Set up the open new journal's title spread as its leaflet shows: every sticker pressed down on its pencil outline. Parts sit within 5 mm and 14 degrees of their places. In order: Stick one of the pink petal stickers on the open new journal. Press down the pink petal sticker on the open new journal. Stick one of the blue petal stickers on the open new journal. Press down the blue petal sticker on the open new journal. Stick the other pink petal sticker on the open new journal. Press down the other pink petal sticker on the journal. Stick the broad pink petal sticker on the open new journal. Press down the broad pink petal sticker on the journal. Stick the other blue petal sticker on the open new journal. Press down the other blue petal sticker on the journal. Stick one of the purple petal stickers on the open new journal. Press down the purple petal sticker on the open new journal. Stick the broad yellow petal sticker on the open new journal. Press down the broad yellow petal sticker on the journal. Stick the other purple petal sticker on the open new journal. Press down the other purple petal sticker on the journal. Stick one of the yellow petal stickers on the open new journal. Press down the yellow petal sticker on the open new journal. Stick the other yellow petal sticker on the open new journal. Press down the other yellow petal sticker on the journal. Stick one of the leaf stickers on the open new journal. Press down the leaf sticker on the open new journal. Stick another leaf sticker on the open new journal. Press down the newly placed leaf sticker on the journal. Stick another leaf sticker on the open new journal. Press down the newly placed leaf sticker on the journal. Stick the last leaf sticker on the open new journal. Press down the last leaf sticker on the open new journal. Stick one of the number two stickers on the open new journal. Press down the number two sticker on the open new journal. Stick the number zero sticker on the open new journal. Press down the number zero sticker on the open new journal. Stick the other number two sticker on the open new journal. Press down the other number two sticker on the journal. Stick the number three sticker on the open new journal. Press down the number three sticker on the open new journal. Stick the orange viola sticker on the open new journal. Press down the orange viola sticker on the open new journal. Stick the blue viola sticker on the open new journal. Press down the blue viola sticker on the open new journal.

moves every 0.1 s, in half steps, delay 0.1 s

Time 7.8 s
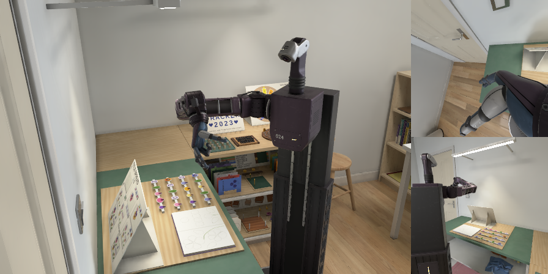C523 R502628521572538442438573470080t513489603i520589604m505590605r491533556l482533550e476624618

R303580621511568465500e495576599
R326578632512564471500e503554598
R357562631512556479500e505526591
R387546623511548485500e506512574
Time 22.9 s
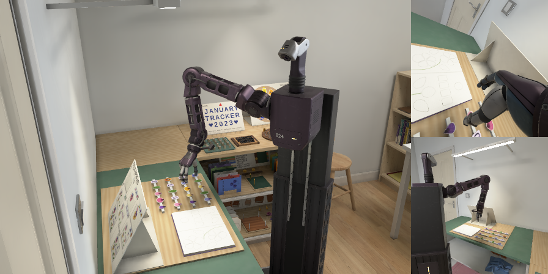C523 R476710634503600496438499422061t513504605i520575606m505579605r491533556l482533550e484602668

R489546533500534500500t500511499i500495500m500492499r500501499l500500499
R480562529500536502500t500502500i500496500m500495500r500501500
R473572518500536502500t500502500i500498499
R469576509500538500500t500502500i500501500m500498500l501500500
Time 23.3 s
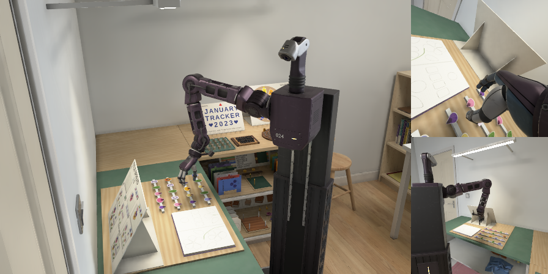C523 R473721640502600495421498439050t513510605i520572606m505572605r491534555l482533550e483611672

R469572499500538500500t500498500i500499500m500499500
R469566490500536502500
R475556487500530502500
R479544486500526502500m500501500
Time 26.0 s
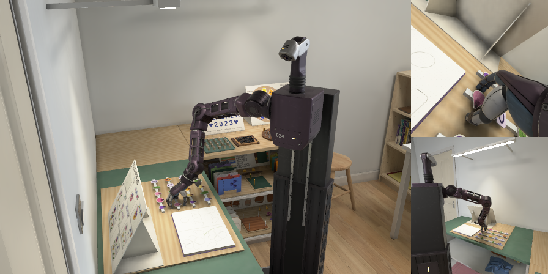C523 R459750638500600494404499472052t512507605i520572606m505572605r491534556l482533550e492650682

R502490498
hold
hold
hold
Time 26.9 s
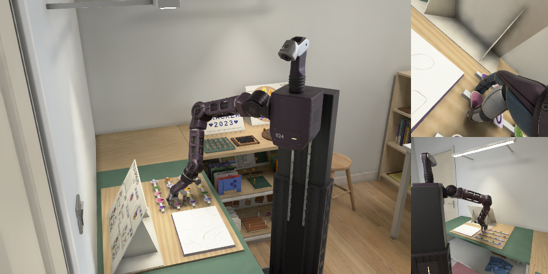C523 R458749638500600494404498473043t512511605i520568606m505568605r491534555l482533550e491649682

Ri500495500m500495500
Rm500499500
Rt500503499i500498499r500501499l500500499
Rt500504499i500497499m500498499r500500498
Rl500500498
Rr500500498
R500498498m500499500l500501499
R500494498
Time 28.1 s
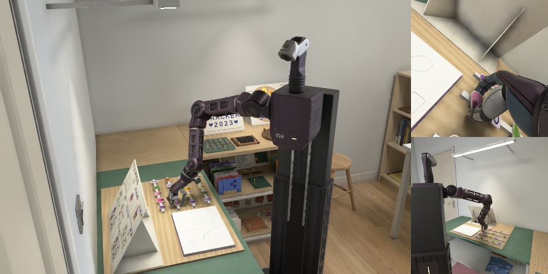C523 R458747638500600494404498473035t512514604i520562605m505562605r492534553l482534548e491647682

R500470498
R500478500
hold
hold
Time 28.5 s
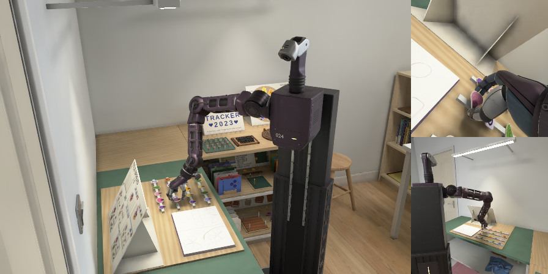C523 R458741638500600494404498473035t512514604i520562605m505562605r492534553l482534548e489641682

R502500498
hold
B500501504
B499502516
B497504533
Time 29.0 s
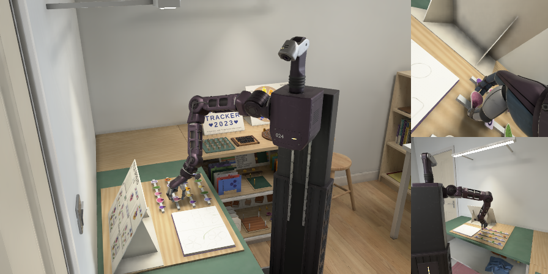C523 R458741638500600494404498472035t512514604i520562605m505562605r492534553l482534548e488641681

B495507549
R503498497 B494509561
B494509567
B494509566
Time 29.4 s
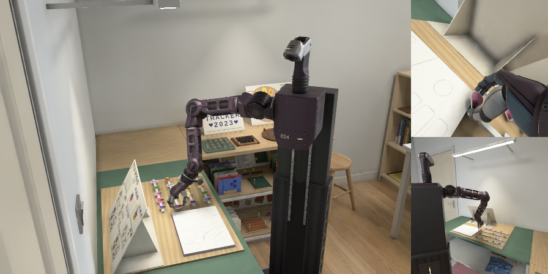C523 R462741619501600494409498460035t512514604i520562605m505562605r492534553l482534548e486641667

Rt502504500 B495508561
B496507551
B497505538
B498503520
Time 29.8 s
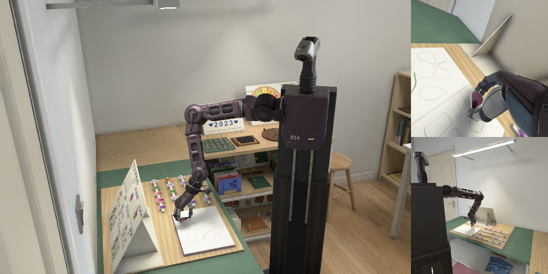C523 R470741596502600495417498444035t513514605i520562605m505562605r492534553l482534548e485641646

hold
Rt499503500
hold
hold
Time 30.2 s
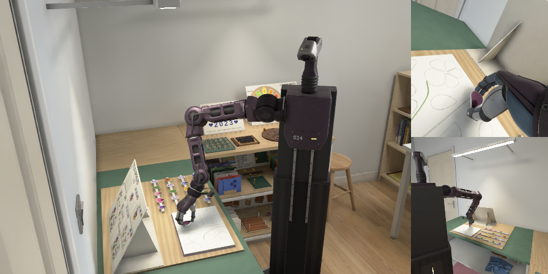C523 R472741591502600495419498441035t514514605i520562605m505562605r492534553l482534548e485641643

hold
hold
hold
Re498498498
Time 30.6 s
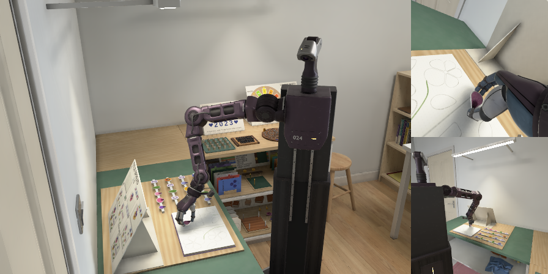C523 R472741591502600495419498441035t513514605i520562605m505562605r492534553l482534548e485641643

hold
R502498500e495496495
Re494494493
R502498500e494494489
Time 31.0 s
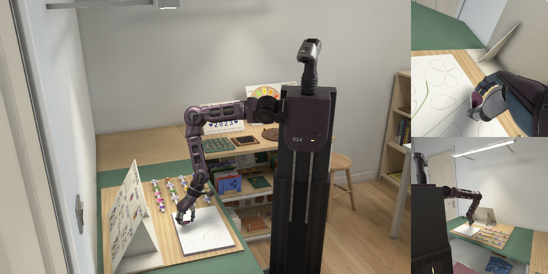C523 R472741592502600494419498441035t513514605i520562605m505562605r492534553l482534548e485640642

Re494494489
Re493494487
Re495494485
Re494492483
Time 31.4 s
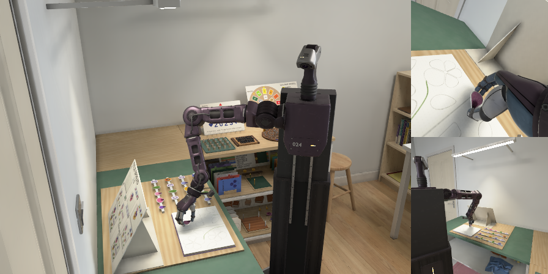C523 R472741591502600494419498441035t513514605i520562605m505562605r492534553l482534548e484639640

Re496490480
Re498492482
Re501494485
Re502494483
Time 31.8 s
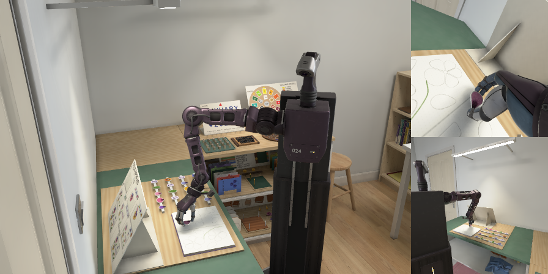C523 R472741591502600494419498441035t513514605i520562605m505562605r492534553l482534548e483638636

Re504492481
Re506492482
Re509494486
Re512494487
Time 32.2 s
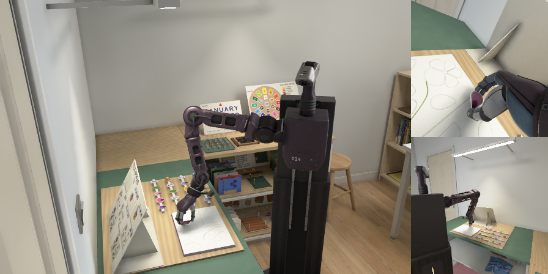C523 R472741591502600494419498441035t513514605i520562605m505562605r492534553l482534548e483636633

Re514496489
Re514496491
Re515498493
Re515498495
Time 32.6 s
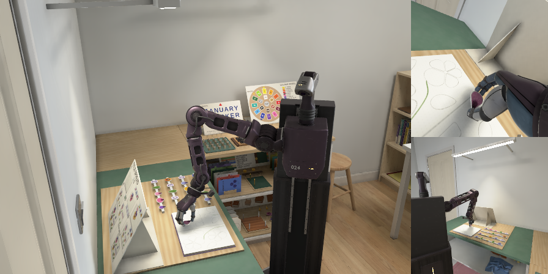C523 R472741591502600494419498441035t513514605i520562605m505562605r492534553l482534548e486635630

Re516500497
Re518502498
Re520502500
Re522502499
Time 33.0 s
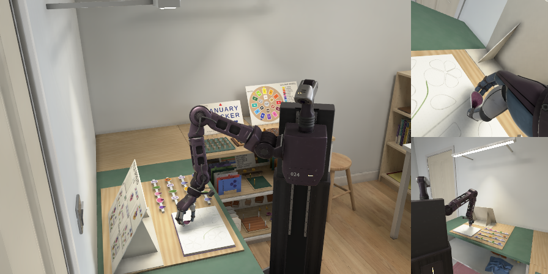C523 R472741591502600495419498441035t513514605i520562605m505562605r492534553l482534548e489635629

Re522502497
R502500500e520502496
Re515502495
Re513502493
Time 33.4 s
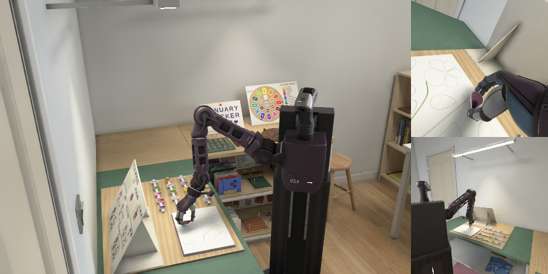C523 R472741592502600495419498441035t513514605i520562605m505562605r492534553l482534548e494635629

hold
R502502498e505504497
Re503504497
hold
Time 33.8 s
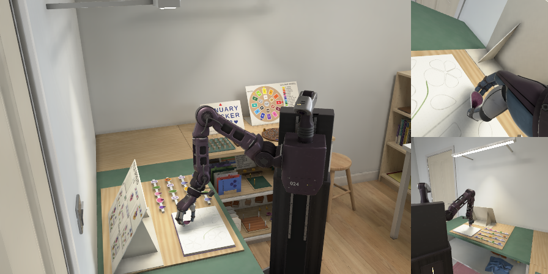C523 R472741591502600495419498441035t513514605i520562605m505562605r492534553l482534548e496635628

hold
hold
R491492488
R480482474
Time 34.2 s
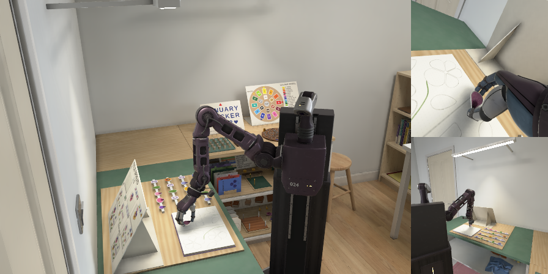C523 R472741591502600495419498441035t513514605i520562605m505562605r492534553l482534548e496635627

R466470454
R455460436502498498500
R449452417503492497500e511490465
R451450404503482497500e505498466
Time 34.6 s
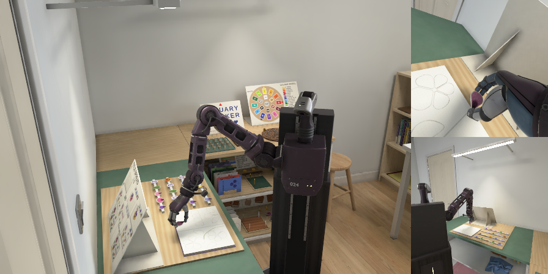C523 R464735581503600496420500440035t513514605i520562605m505562605r492534553l482534548e498632622

R469456404502466498500
R490466414502452498500
R508484443502452498500
R518498470502458500500
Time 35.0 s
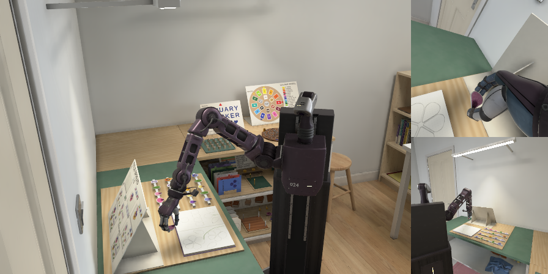C523 R459727563506600499438503422035t513514605i520562605m505562605r492534553l482534548e499633617

R526504486502464500500e488514509
R528506490502462500500e496506491
R539512490502450500500e499504478
R548520494502436500500e501506467
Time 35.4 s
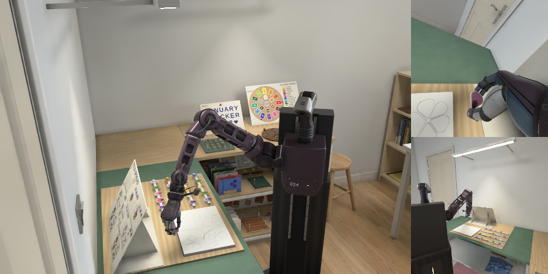C523 R463728560507600503461505408035t513514605i520562605m505562605r492534553l482534548e496635617

R555528500502430500500e501510459
R555534507502430500500e504512450
R555538509502432500500e506514441
R552540511502434500500e506518435
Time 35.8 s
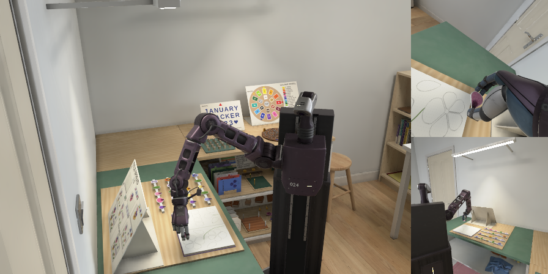C523 R474734560505600507508507401035t513514605i520562605m505562605r492534553l482534548e497636609

R544536513502442500500e509520439
R536530513500454500500e509520447
R524522509500470500500e506514464
R515512505500482502500e503510477
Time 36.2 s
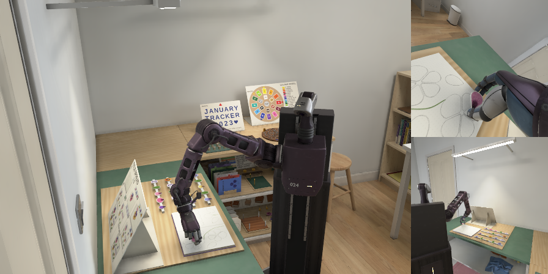C523 R482741562501600509544508410035t513514605i520562605m505562605r492534553l482534548e499640597

R509506502500490500500e501508487
R507504503500494500500
hold
hold
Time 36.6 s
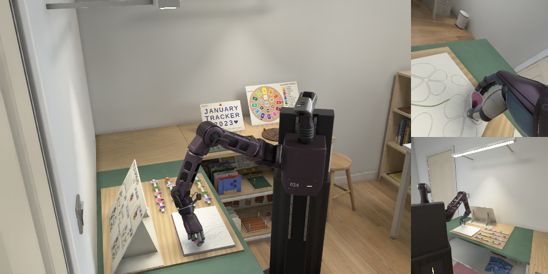C523 R483743563500600509550508414035t513514605i520562605m505562605r492534553l482534548e499641594

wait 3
R500504500
R500510500502498500500e501510485
R498514500e502514479
R500516498e502516479
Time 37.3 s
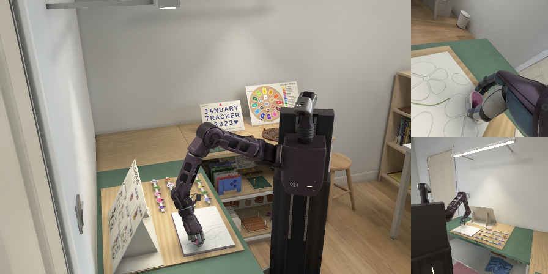C523 R483744563501599510550508414035t513514605i520562605m505562605r492534553l482534548e499642593

R500514500e501512485
R502508500e500510490
Re502504491
R502500500
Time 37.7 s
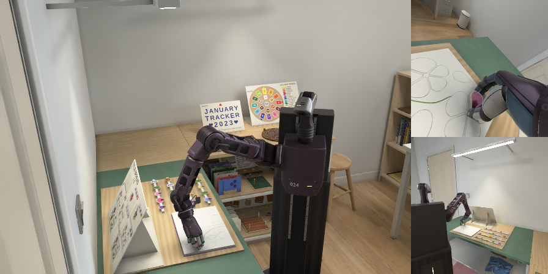C523 R483747563501599510551508414035t513514605i520562605m505562605r492534553l482534548e500644590

Re504502491
hold
hold
hold
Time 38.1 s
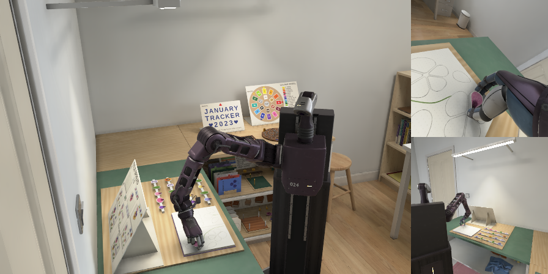C523 R483747562501599510550509414035t513514605i520562605m505562605r492534553l482534548e500645588

hold
hold
R502498502
hold
hold
R502500502
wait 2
Ri500499500
Rt500501500m500499500
Rt500499500i500501500m500501500
Rt500496500i500503500m500503500
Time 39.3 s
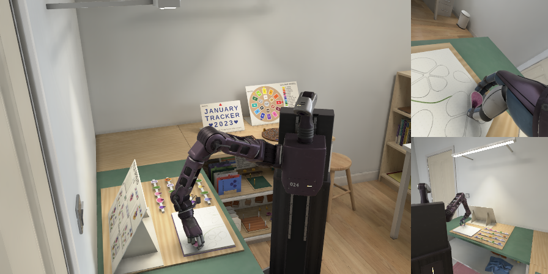C523 R483747563501599510550508414035t513514605i520562605m505562605r492534553l482534548e500645588

Rt500496500i500504500m500504500
Rt500497500
Rt500499500i500502500m500502500r500500501l500500501
Ri500502500r500500502
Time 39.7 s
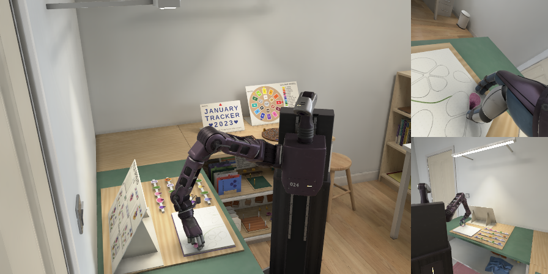C523 R483747563501599510550508414043t512510605i520566605m505566605r492534553l482534548e500645588

Rt500501500m500501500l500499502
R502492502
R502486502r500500501e509494492
R502486500e514494487
R502490500e511498485
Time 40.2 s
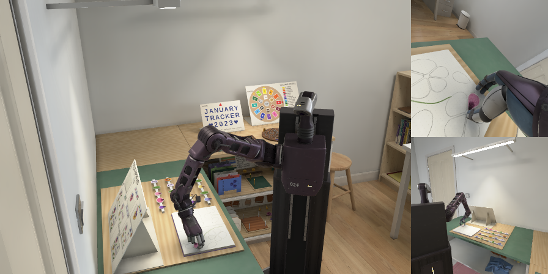C523 R483745563501599510550508414043t512511605i520567605m505567605r492534555l482533550e501644588

R502494500e509500486
R502496502e509500486
R502496502e508502488
Re508504488
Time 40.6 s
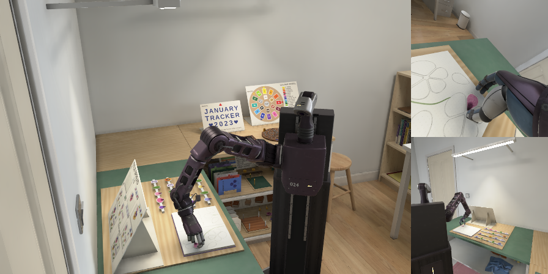C523 R483744563501599510551508414043t512511605i520567605m505567605r492534555l482533550e503643585

hold
R502500500e507506486
Re506504489
hold
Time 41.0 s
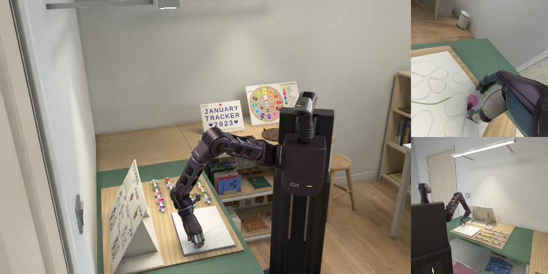C523 R483744563501599510550508414043t512511605i520567605m505567605r492534555l482533550e505644582

hold
hold
R496500511500500502500
R491500523
R486502530502500502500
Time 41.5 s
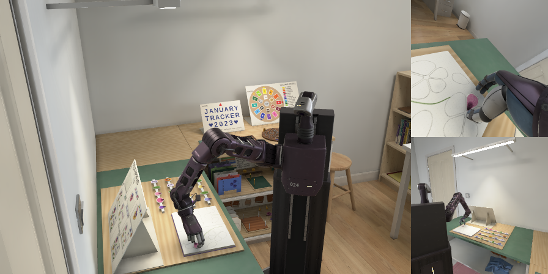C523 R482744563500599510550509414043t512511605i520567605m505567605r492534555l482533550e505644582

R487506527502500502500
R493512516
R497516507
R500512502
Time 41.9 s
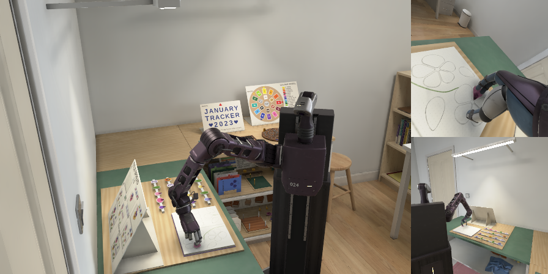C523 R480746568499599511550510414043t512511605i520567605m505567605r492534555l482533550e503645583

R502506502
R500496502
R500484502m500501501
R502474500m500501501
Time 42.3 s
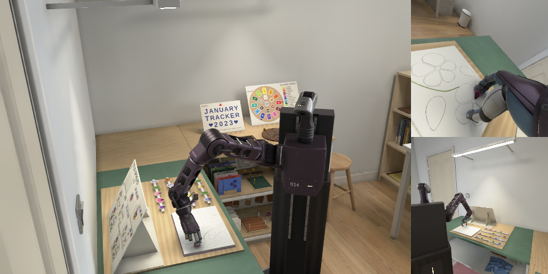C523 R480746568499599511550510414043t512511605i520567605m505567605r492534555l482533550e503646584

R504468499
R504476499
R502486502m500499500
hold
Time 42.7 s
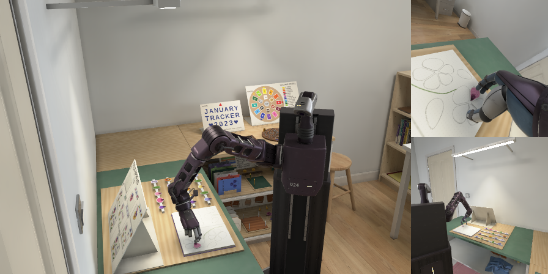C523 R480741568499599511550510414044t512511605i520567605m505568606r492534555l482533550e505642584

hold
R502498500
hold
hold
R502494508500490500500m500501499
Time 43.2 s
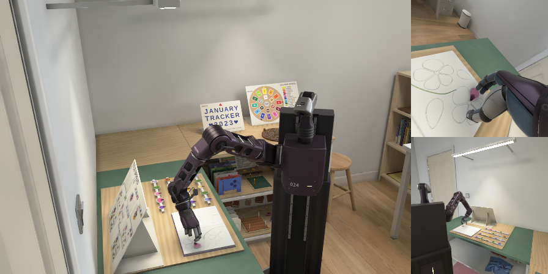C523 R480740568499599512550510414043t512511605i520567605m505567606r492534555l482533550e505642584

R499490516500478500500
R496488529500460500500m500501500
R494488538498446500500
R492490547500434498500
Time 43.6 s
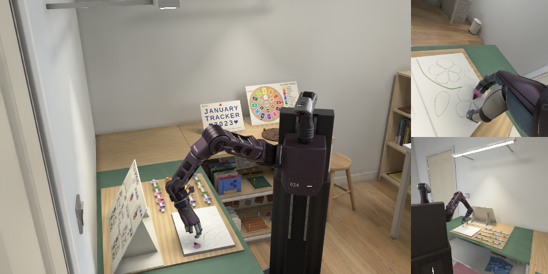C523 R479739572497599511566510426044t512511605i520567605m505568605r492534555l482533550e505642584

R493492553500426498500
R491494555500422498500e485514507
R492496557500420498500e487510507
R490498557502420498500e492510502
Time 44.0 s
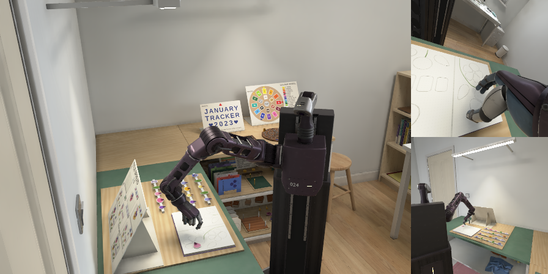C523 R477737583493600507595508469044t512511605i520567605m505568605r492534555l482533550e502644585

R492500557502420498500
R491500555502422498500
R491500555502420500500
R490502555502420500500
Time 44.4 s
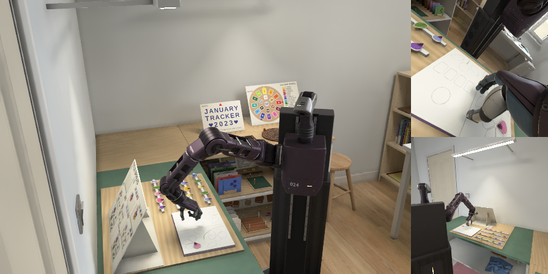C523 R475737593493600504598507518044t512511605i520567605m505568605r492534555l482533550e502645585

R490504555502420500500
R491506553502422500500e508490498
R491508551502424500500
R493510544502434500500
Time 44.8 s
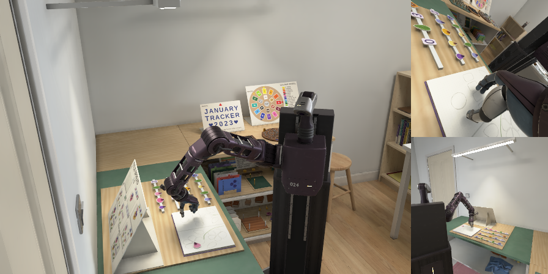C523 R472739605493600500569505572044t512511605i520567605m505568605r492534555l482533550e504643584

R496512538502446500500
R497510525502462502500
R498508517502476502500
R500504508500488500500
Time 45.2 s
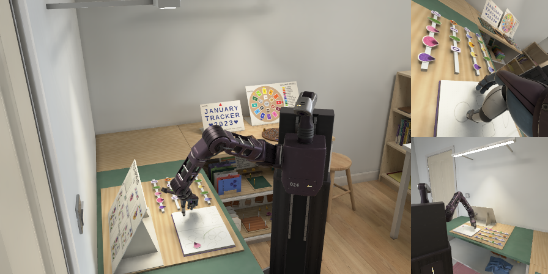C523 R471741612494600498543504590044t512511605i520567605m505568605r492534555l482533550e505642583

R501502504500496500500
hold
hold
R504498499
B496499500
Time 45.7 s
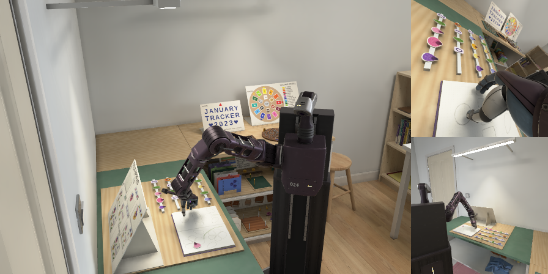C523 R471741613494600498538504593044t512511605i520567605m505568605r492534555l482533550e505643583

B484498500
B469496500
B455494500
B448493500
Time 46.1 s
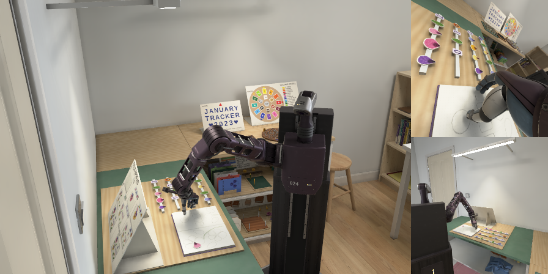C523 R472742618494600499538503593044t512511605i520567605m505568605r492534555l482533550e506643589

B448493500
B454494500
B467496500
B483498500
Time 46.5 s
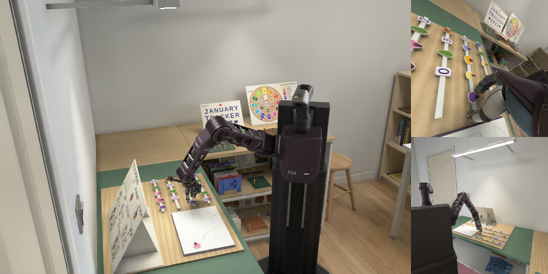C523 R474741641494600498538504592044t512511605i520567605m505568605r492534555l482533550e508643611

hold
hold
hold
hold
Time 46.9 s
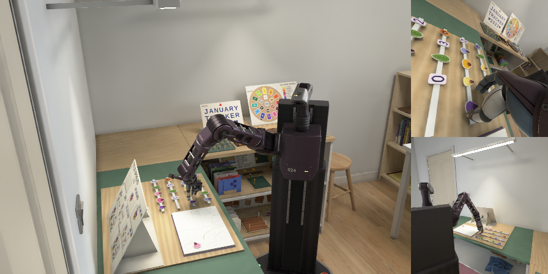C523 R475741645494600498538504593044t512511605i520567605m505568605r492534555l482533550e509643615

hold
hold
hold
R495490507500492500500
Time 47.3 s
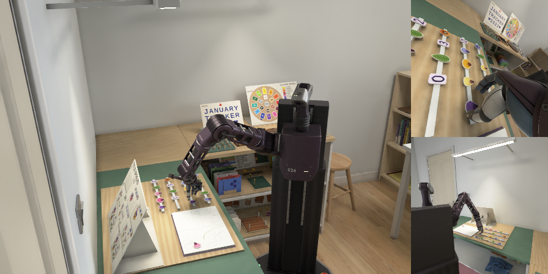C523 R475741645494600498538504592044t512511605i520567605m505568605r492534555l482533550e509643615

R486480519500480500500
R477470534500466500500
R468464542502456500500
R462462553502444502500
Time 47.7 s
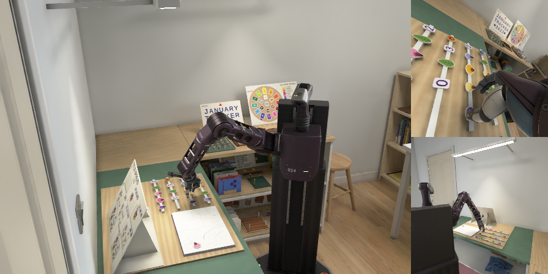C523 R472738648494600497526504597044t512511605i520567605m505568605r492534555l482533550e510640617

R458464562502434502500
R461470568502430502500
R463476567502428502500
R465482567502428502500
